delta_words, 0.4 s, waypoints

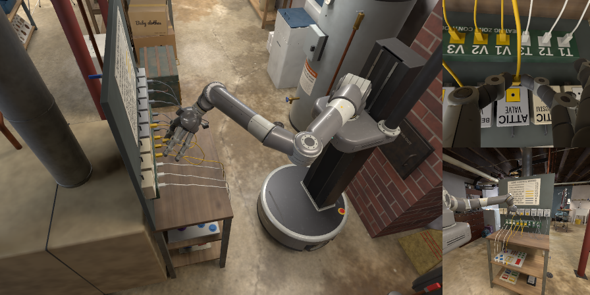R -190 886 768, -68 70 -24, 28 -7 -96, 8, tips 0 -17 175, 30 95 176, 0 15 177, -30 95 177. Base. Camera 1919, 3 77 63, 100 -3 0

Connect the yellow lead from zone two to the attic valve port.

R left 25 up 19 near 3 ccw 1 tipleft 1 close 8t500520491i500500500m500470484r500500500 B500500500
